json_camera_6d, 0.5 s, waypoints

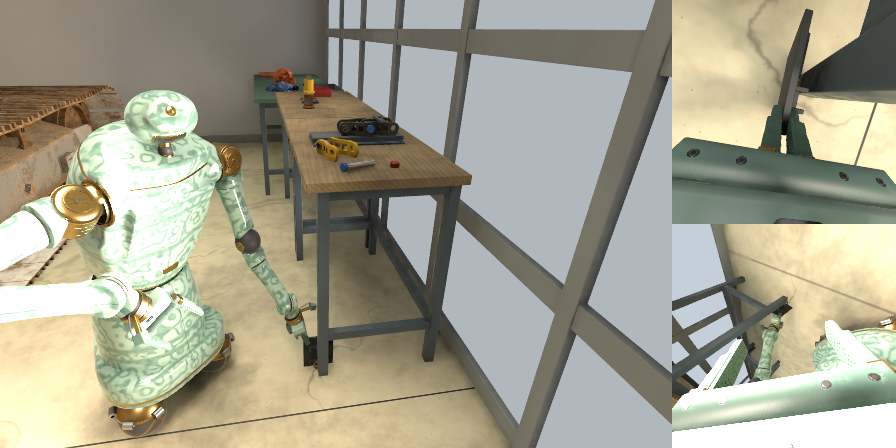R -374 253 969, 46 51 73, -67 74 -11, 100. L -118 477 1629, 34 82 47, 22 42 -88, 8. Base. Camera 1281, 2 -90 -44
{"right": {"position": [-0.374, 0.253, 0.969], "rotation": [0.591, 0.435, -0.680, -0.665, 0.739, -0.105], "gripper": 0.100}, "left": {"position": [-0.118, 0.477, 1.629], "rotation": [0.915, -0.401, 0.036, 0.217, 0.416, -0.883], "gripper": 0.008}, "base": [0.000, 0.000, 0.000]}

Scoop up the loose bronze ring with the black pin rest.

{"right": {"position": [-0.374, 0.253, 0.969], "rotation": [0.591, 0.435, -0.680, -0.665, 0.739, -0.105], "gripper": 0.100}, "left": {"position": [-0.126, 0.477, 1.627], "rotation": [0.914, -0.404, 0.034, 0.216, 0.416, -0.883], "gripper": 0.000}, "base": [0.000, 0.000, 0.000]}
